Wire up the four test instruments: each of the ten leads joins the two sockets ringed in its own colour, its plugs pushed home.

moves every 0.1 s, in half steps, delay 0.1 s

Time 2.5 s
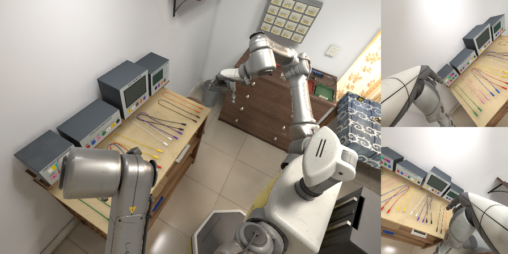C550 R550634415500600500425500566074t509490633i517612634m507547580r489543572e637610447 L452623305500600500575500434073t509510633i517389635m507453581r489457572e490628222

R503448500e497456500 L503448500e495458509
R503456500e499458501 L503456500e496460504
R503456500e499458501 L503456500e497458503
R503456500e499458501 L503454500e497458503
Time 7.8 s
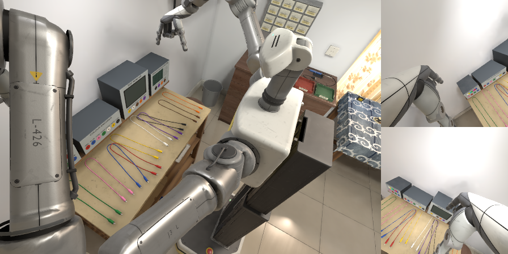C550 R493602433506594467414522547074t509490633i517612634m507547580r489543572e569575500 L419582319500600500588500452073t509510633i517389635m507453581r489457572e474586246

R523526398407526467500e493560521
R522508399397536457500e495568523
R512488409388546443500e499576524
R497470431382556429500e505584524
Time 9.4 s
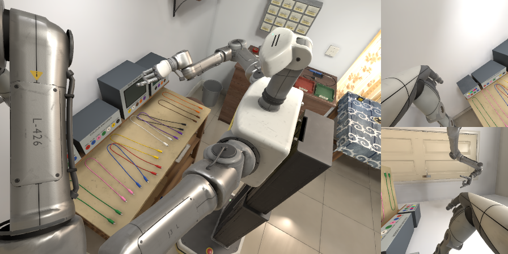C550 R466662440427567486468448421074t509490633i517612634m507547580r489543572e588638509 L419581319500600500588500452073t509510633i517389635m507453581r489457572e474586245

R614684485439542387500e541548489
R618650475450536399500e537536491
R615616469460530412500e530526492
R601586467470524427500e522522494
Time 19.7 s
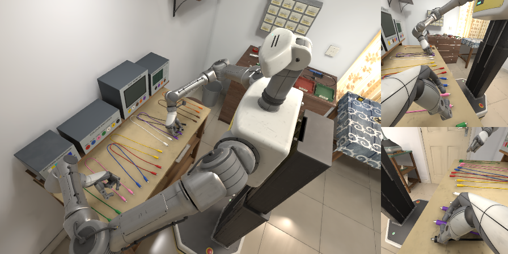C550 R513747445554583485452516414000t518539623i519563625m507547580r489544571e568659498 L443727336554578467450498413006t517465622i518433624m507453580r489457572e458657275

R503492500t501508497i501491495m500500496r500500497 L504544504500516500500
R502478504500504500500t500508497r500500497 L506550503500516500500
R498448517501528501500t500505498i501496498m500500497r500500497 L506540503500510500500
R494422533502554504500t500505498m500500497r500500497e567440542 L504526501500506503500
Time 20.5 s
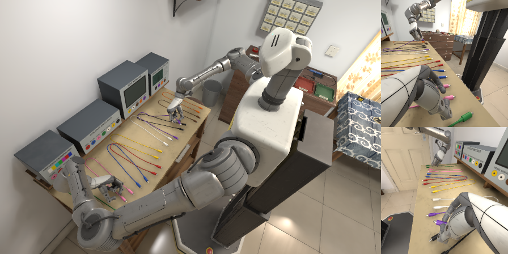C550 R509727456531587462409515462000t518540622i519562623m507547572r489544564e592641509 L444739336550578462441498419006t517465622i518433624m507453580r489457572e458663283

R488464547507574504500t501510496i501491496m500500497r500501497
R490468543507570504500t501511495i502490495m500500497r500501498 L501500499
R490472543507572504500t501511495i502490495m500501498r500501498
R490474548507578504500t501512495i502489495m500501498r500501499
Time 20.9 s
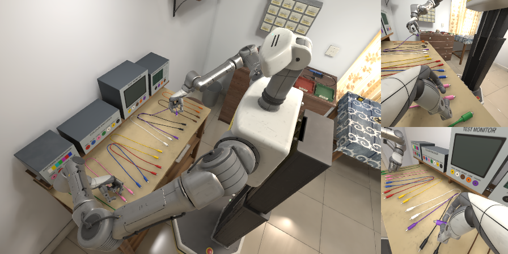C550 R506720466507590457402514513000t518540622i520561623m507548569r489546561e607641508 L444739336550578462441498419006t517465622i518433624m507453580r489457572e458663283

R487476554506588503500t501512496m500501499
R484476560503598503500t501512496
R485478565502602504500t501512496
R485482565500602506500t501512495
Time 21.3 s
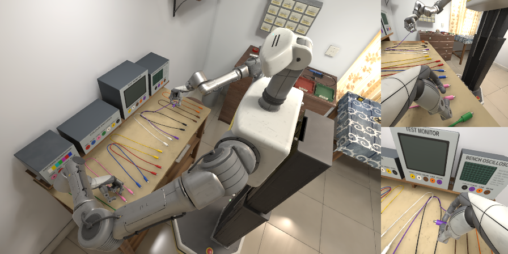C550 R501715479478590463431512571000t518541623i520561624m507548568r489546560e616656501 L444739336550578462441498419006t517465622i518433624m507453580r489457572e458663283

R482486565500602508500t501512495
R479488568502602510500t501512495e444596455
R476494568502600510500t501512495e421588455
R471498571504600510500t501512495e398580453
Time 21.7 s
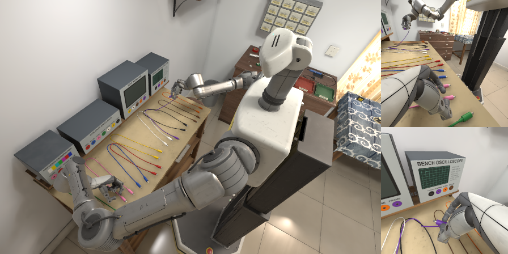C550 R496713494454588488494511599000t518541623i520561624m507548568r489546560e608674492 L444739336550578462441498419006t517465622i518433624m507453580r489457572e458663283

R459504575506598508500t501512495e376568451
R451510575506588506500e365546454
R449516562504556501500e389522469
R454518545503526500500e425502486
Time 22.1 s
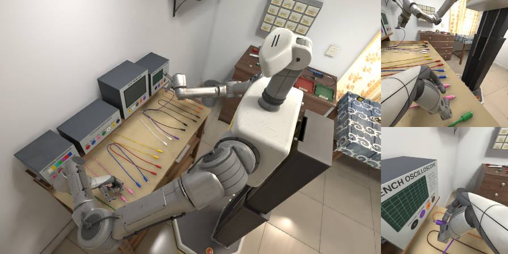C550 R486714511451585518549509587000t518541623i520561624m507548568r489546560e585684484 L444739336550578462441498419006t517465622i518433624m507453580r489457572e458663283

R472512526501508499500
R489506512
R497502503t501510496i501491496
R500500500t501507497i501494497
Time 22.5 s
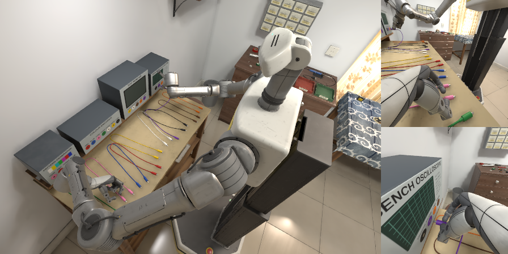C550 R482716514452586520552509585000t518541623i519561624m507548568r489546560e579683484 L444739336550578462441498419006t517465622i518433624m507453580r489457572e458663283

Rt500505497i500496498
hold
hold
R499498501500498500500m500500501r500500501
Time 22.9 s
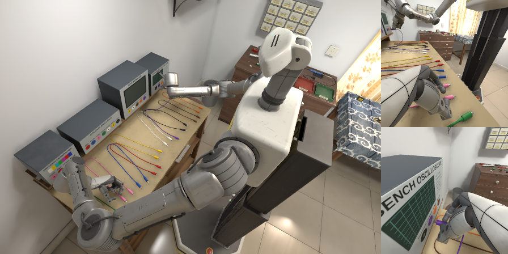C550 R482716514453586520552509585000t518540622i519562624m507548568r489546560e579683484 L444739336550578462441498419006t517465622i518433624m507453580r489457572e458663283

R493496504499496499500
R490496504
R492498503
R494498503
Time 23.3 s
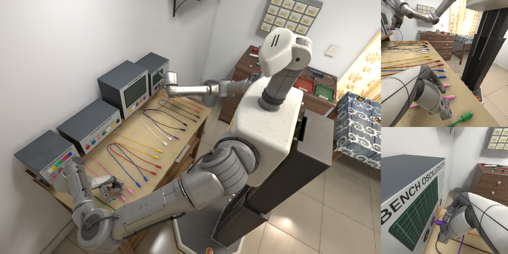C550 R480716515453586519550509586000t518540622i519562624m507548569r489546561e578683484 L444739336550578462441498419006t517465622i518433624m507453580r489457572e458663283

R496498504
hold
Rt500507498i501494498
Rt500508497i501493497m500500499r500500499
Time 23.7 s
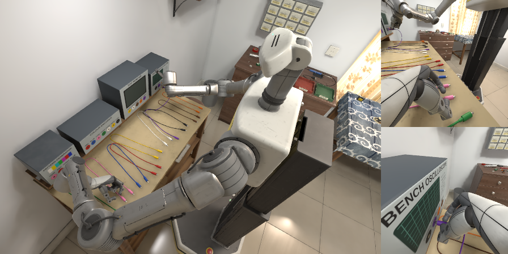C550 R479716516453586519550509586000t518540622i519562624m507548569r489546561e577682484 L444739336550578462441498419006t517465622i518433624m507453580r489457572e458663283

Rt501509497i502491496
Rt501512495i502489494
R500498500t502523489i504479487m500500502r500500501 L504502501
R499498501t505535479i508468475 L509506503
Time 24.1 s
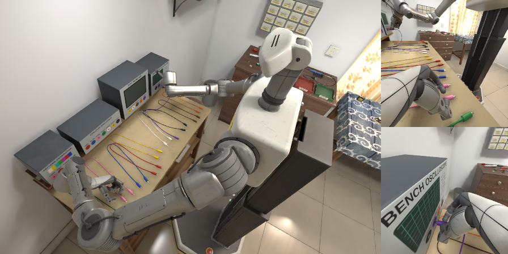C550 R479716516453586519550509586000t518541622i519562624m507548568r489546560e577682484 L444739336550578462441498419006t517465622i518433624m507453580r489457572e458663283

R494500503t506538476i509465471m500500501 L516512504500502500500
R490500504t505538475m500500499 L521520504500504500500
R489500506t505537476i509464470r500500499 L518526504
R489500506t505536477 L513526504500502500500
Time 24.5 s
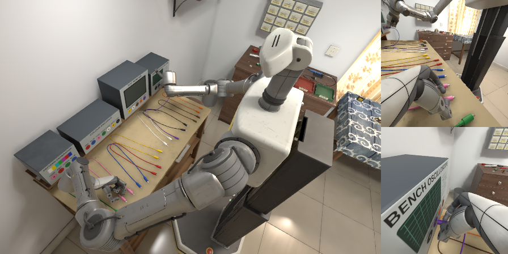C550 R478716516453586519550509586000t518542622i519563624m507548569r489546561e576682484 L447743337549578461440498420006t517465622i518433624m507453580r489457572e459666284

R486500509t505536477m500500499 L507520504
R486498509t505536476 L504514501
Rt505536476
R496498504t505536476 L500504500
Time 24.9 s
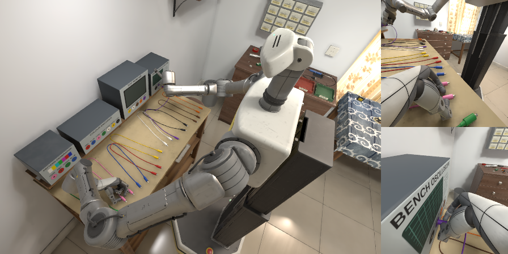C550 R477717517453586519550509586000t518543622i519563623m507548568r489546560e575682484 L448747337549578461439498420006t517465622i518433624m507453580r489457572e460668286

Rt505536476
Rt505536476
Rt505536476
Rt505536476
Rt504532480i508467476 Lt500499500i500502500
R499498501t501515493i503484492 L503498500t501496500i501505500
R501498501t500499500i500500501 L504500498t501495500i501506500
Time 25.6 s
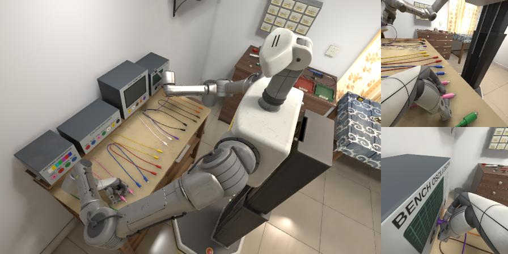C550 R477717517453586519550509586000t518543622i519563624m507548568r489546560e575682484 L448747337549578461439498420006t517465622i518433624m507453580r489457572e460668286

Ri500501500 L504500498t501495500i501506500
R500498500t500499500i500502500 Lt500500501i500503500
Ri500502500 Lt500497499i500504498m500500499r500500499
R501498499t500498500i500503500 Lt500492497i501508495m500500497r500500497
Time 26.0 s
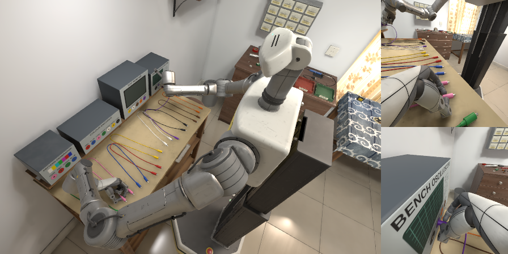C550 R477716517453586519550509586000t518541622i519565624m507548568r489546560e575682484 L448747337549578461439498420000t518462623i519438625m507453580r489457572e460668285

R504494498t499496500i499504500 L501492499t501488495i502512493m500500496
R507488496m500500501r500500501 L501482499500498500500t501489495i502511494r500500497
R521468487500492500500t499496500i499501500m500499506r500498505 L491458497502476504500t501488496m500500497r500500497
R538450472500480500500i500499500m500498508r500499506e547484526 L482432496503450508500t501491497i502508497m500500497r500500497
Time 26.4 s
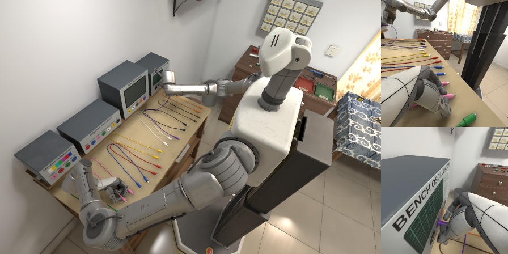C550 R477716517453586519550509586005t518538622i518568624m507548568r489546561e575682484 L448746337549578461440498420000t518461622i519440623m507453576r489457569e460667284

R553450459496460502500m500498508r500499506 L473422491505426513500t501490496i502508496m500500497r500500497e523444386
R560462446492438503500t500499500m500500506r500499506 L467428491505412518500t501489496i502510495m500500497r500499497e538436373
R557480438487426505500 L462438491502406521500t501488495i501511494m500500497r500499497
R549492437483420503500r500499503 L459446494499404524500t501488495m500500497r500499497
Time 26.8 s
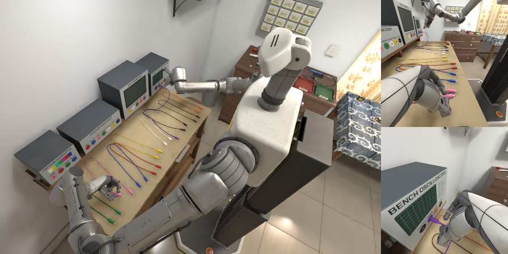C550 R488706506449586499518512598006t517535622i518568624m507546578r489544569e599676492 L442731337553584491491496401000t518461622i520439624m507453572r489456564e468653256

R540502438480418500500m500500502 L460456495496410521500t501488495m500500497r500499497
R532506437480416498500e574424535 L463464495495418517500t501488495m500499497
R527512437483414495500 L469470498496430513500t501488495r500499499
R521514437486414495500 L476474499497440509500t501488495m500499499r500499499
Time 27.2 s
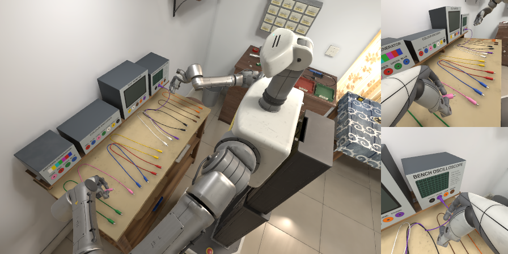C550 R496707491462584461462525589006t517535622i518568624m507546580r489543571e614662498 L433723337538591516550494414000t518461622i519439624m507452568r489455561e475640242

R518516437490414496500 L479478499497444506500t501488495
R517516436493414499500 L476480499499442504500t501488495
R514518433497412503500 L469480501500430503500t501488495
R513520432500414508500 L460480498501418499500t501488495i502510495
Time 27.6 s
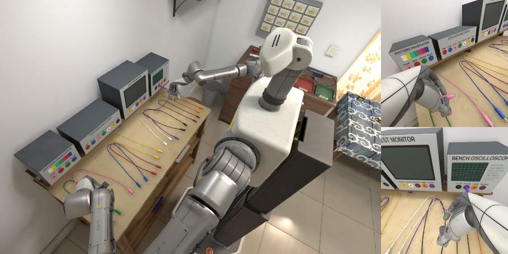C550 R501711477495582442419531550006t517535622i518568624m507546580r489543571e611651504 L427718337526593527581494442000t518461622i519439624m507452568r489454560e483646238

R511522433500416514500 L453478494507408498500t501488495
R511526433500416517500 L450480494511402500500t501488495
R511528433496418521500 L449484496516398501500t501488495
R510532432493418524500 L446488498517398502500t501488495
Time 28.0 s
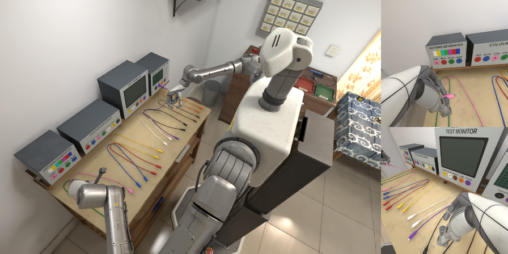C550 R504716463521583449402521494006t517535622i518568624m507546580r489543571e602652505 L416714337505590543600493503000t518461622i519439624m507452568r489454560e492670244

R508538430489420526500 L443492501519400507500t501488495e511616607
R508544430486420523500 L439496506519402509500t501488495e497602625
R505552431483420520500 L432504510516402512500t501488495e479586646
R504560432485424516500 L425510517512406511500t501488495e461562662
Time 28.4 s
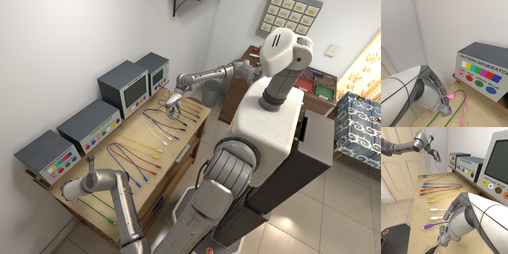C550 R506725449534584458420502440006t517535622i518568624m507546580r489543571e589663500 L402713337469583546575491566000t518461622i519439624m507452568r489454560e492691268

R503562445488438510500 L431514523504434507500t501488495e455530631
R503560462492454506500 L443514525500470503500t501488495e459504583
R501542479496474502500 L462510516t501488495e473496540
R503520491 L483504506t501488495e485496519
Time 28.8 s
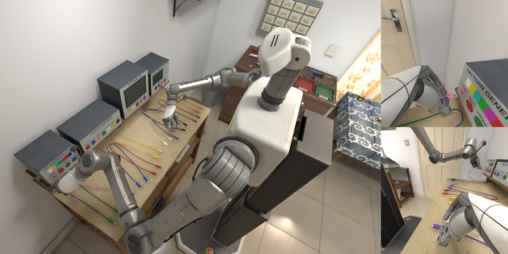C550 R507738440544584467451491414006t517535622i518568624m507546580r489543571e576672492 L388716341450580533545491589000t518461622i519439624m507452568r489454560e484694287

R503504497 L497500503t501489496i502509496e495498509
R503500500 L501498501t500493497i501506498r500499500e497498506
Lt500495498i500504499e497498503
R500500500 Lt500495498i500504498r500500501
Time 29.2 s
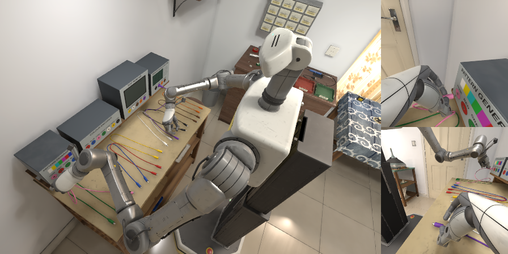C550 R507739439545583467452492413006t517535622i518568624m507546580r489543571e575672492 L386716342450580533545491589000t518461622i520439624m507452568r489453560e484694287

Lt500495498
Lt500495498
hold
R501498499
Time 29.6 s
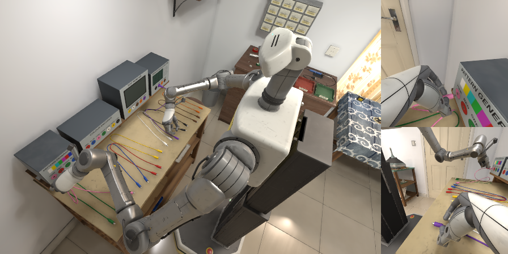C550 R507739439545583467452492413006t517535622i518568624m507546580r489543571e575672492 L386716342450580533545491589000t518461622i519439624m507452568r489454561e484694287

hold
hold
hold
hold
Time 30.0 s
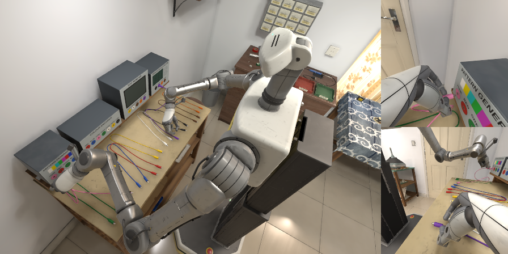C550 R507739439545583467452492413006t517535622i518568624m507546580r489543571e575672492 L386716342450580533545491589000t518461622i519439624m507452568r489454561e484694287

L497498500
L493496499501500501500t500495498m500500501
L492496500t500495498
L492496503t500495498
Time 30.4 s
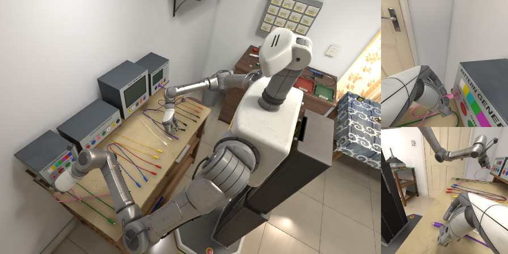C550 R507739439545583467452492413006t517535622i518568624m507546580r489543571e575672492 L385716342450580533545491589000t518461622i519439624m507452568r489454561e483693288

L493498504t500495498
L496498504t500495498
Lt500495498
Lt500494498i501505498
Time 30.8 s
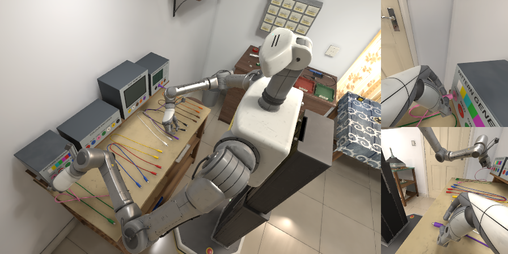C550 R507739439545583467452492413006t517535622i518568624m507546580r489543571e575672492 L384716342450580533545491589000t518461622i519439624m507452569r489454561e482693289

Lt500495498
Lt500494497i501506497m500500499
L500498500t500490496i502509496m500499500
R501502496 Lt502480491i504518489m500500501r500501501
R504506490 L497498503t503472485i506526482
